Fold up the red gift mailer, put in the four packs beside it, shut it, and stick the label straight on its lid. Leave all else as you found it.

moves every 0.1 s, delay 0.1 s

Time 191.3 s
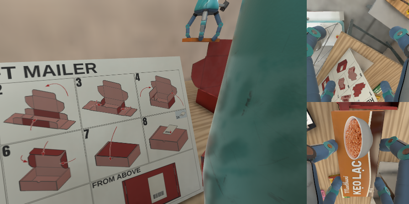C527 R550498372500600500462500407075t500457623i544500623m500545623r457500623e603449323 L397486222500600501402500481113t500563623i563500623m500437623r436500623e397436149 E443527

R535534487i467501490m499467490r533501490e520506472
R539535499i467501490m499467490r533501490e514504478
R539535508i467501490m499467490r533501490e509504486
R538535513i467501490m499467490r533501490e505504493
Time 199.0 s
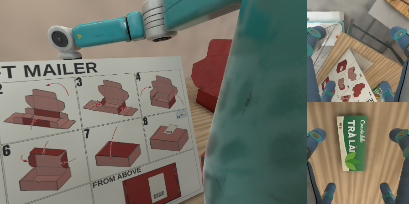C527 R432552350500600500465500406112t500437623i563500623m500562623r438500623e503486346 L397486222500600501402500481113t500563623i563500623m500437623r436500623e397436149 E443527

R495534505
R498525502
R500521500
R501519500
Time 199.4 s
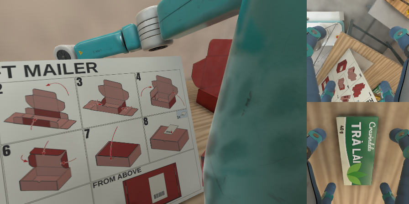C527 R431565351500600500465500406112t500437623i563500623m500562623r438500623e500493342 L397486222500600501402500481113t500563623i563500623m500437623r436500623e397436149 E443527

R501511500
R500502500
hold
hold
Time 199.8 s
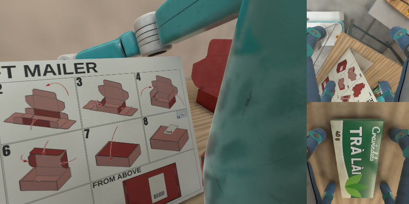C527 R431570352500600500465500406112t500437623i563500623m500562623r438500623e499495341 L397486222500600501402500481113t500563623i563500623m500437623r436500623e397436149 E443527

hold
hold
Rt500506500i495500500m500494500r506500500
hold
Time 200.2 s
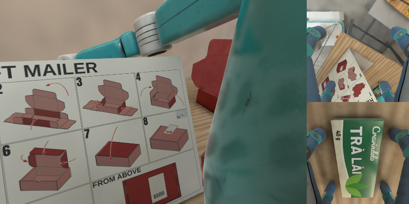C527 R431570352500600500465500406112t500437623i563500623m500562623r438500623e499495341 L397486222500600501402500481113t500563623i563500623m500437623r436500623e397436149 E443527

Ri495500500m500494500r506500500
Rt500502500i494500500m500494500r506500500
Rt500502500i494500500m500494500r506500500
R501499499i494500500m500494500r506500500
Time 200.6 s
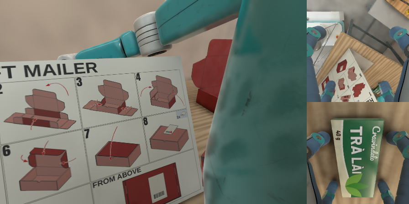C527 R431570352500600500465500406098t500443623i556500623m500555623r445500623e499495341 L397486222500600501402500481113t500563623i563500623m500437623r436500623e397436149 E443527

Rt500503500i494500500m500494500r506500500
Rt500504500i494500500m500494500r506500500
Rt500504500i494500500m500494500r506500500
Rt500504500i495500500m500495500r506500500
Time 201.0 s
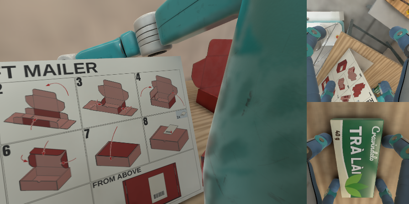C527 R431570352500600500465500406088t500447623i549500623m500548623r452500623e499495341 L397486222500600501402500481113t500563623i563500623m500437623r436500623e397436149 E443527

Rt500504500i495500500m500500501r501500500
Rt500504500i495500500
Rt500504500i500500501
Rt500501500i498500500m500498499r503500500
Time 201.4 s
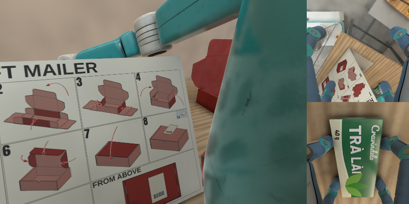C527 R431570352500600500465500406084t500451623i546500623m500548624r452500623e499495341 L397486222500600501402500481113t500563623i563500623m500437623r436500623e397436149 E443527

Rt500509500i485500498m500484498r516500499
Rt500519497i471500493m500471493r529500494
Rt500526495i464500489m500464490r537500490
Rt500524495
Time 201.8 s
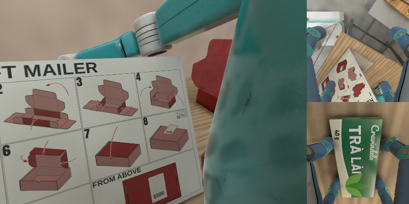C527 R431570352500600500465500406077t500453623i543500623m500544623r455500623e499495341 L397486222500600501402500481113t500563623i563500623m500437623r436500623e397436149 E443527

R500496500i467500490m500467491
R500491500m500468491
R501482500
R501471499
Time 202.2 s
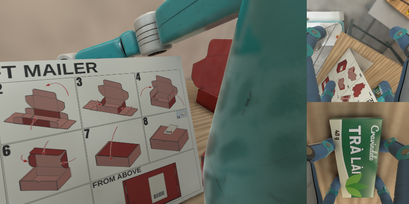C527 R431568352500600500465500406076t500454623i542500623m500543623r456500623e500493342 L397486222500600501402500481113t500563623i563500623m500437623r436500623e397436149 E443527

R501473499500499500500
R501485499
hold
hold
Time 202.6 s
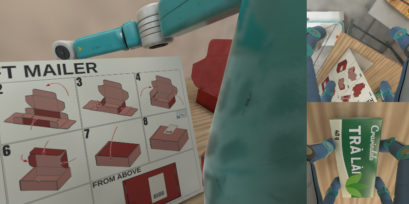C527 R431560352500600500466500406076t500454623i542500623m500543623r456500623e501489344 L397486222500600501402500481113t500563623i563500623m500437623r436500623e397436149 E443527

hold
R521491498
R542484496500501500500
R553481497
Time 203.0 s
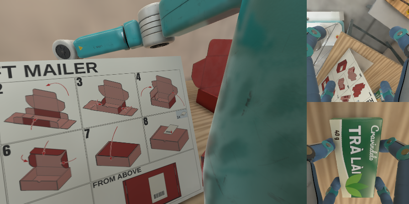C527 R436558351500600500466500406076t500454623i542500623m500543623r456500623e510487349 L397486222500600501402500481113t500563623i563500623m500437623r436500623e398436149 E443527

R553481496
R552482495
R552483496499501499500
R553485499
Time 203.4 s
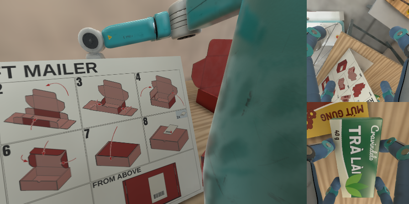C527 R458550349500600500465500406076t500454623i542500623m500543623r456500623e532481357 L397486222500600501402500481113t500563623i563500623m500437623r436500623e397436149 E443527

R553486500500501500500
R553489501
R553491502
R554492504
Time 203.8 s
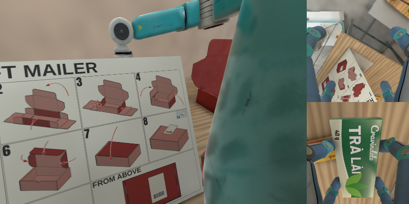C527 R481545349500600500464500407076t500454623i542500623m500543623r456500623e554472357 L397486222500600501402500481113t500563623i563500623m500437623r436500623e397436149 E443527

R554493505500501500500
R553494505
R553494506
R553495507
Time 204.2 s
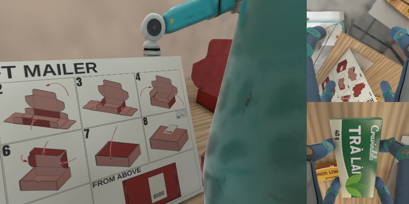C527 R504543351499600500463500407076t500454623i542500623m500543623r456500623e574460350 L397486222500600501402500481113t500563623i563500623m500437623r436500623e397436149 E443527

R553496508500501499500
R553496510
R553497512
R552498513
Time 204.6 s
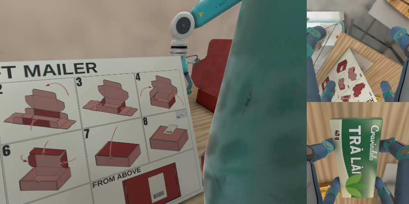C527 R527542355500600500462500408076t500454623i542500623m500543623r456500623e586445339 L397486222500600501402500481113t500563623i563500623m500437623r436500623e397436149 E443527

R551499515500501500500e516479476
R551500517
R550500519500501500500
R551500519
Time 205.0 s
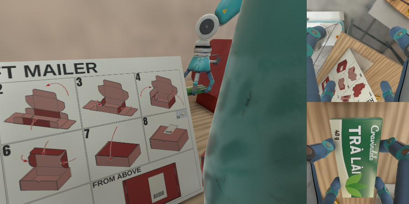C527 R549542361500600500461500408076t500454623i542500623m500543623r456500623e592437329 L397486222500600501402500481113t500563623i563500623m500437623r436500623e397436149 E443527

R550500519
R550500519500501499500
R550501519m499468491
R550501519m499468491
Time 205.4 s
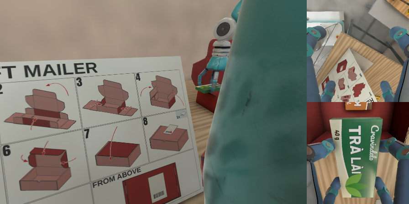C527 R570543369500600500459500409076t500454623i542500623m500543623r456500623e594436326 L397486222500600501402500481113t500563623i563500623m500437623r436500623e397436149 E443527

R550500519m499468491
R550500519501500500500m499468491e508510500
R547501517m499468491
R529500510500500500500m499468491
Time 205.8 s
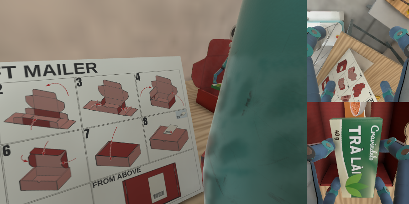C527 R594544378500600500459500409076t500454623i542500623m500543623r456500623e596439326 L397486222500600501402500481113t500563623i563500623m500437623r436500623e397436149 E443527

R510499503m499468491
Rm498468491
Rm498468491
R501502500m498468491
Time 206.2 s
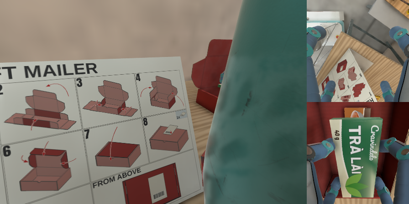C527 R597544379500600500459500409076t500454623i542500623m500543623r456500623e597440326 L397487222500600501402500481113t500563623i563500623m500437623r436500623e397436149 E443527

R501516500m498468491r535499489
R500532500m498468491r535499489
R499541501m498468491r535499489
R500541501m498468491r534499489
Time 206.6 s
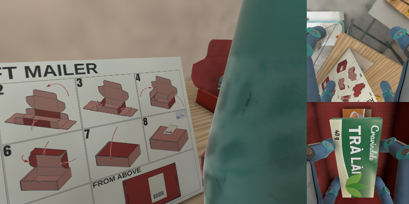C527 R597553379500600500459500409076t500454623i542500623m500543623r456500623e593446333 L397486222500600501402500481113t500563623i563500623m500437623r436500623e397436149 E443527

R500532500m498468491r534499489
R500520500m498468491r534499489
R500509500m498468491r534499489
Rm498468491r534499489
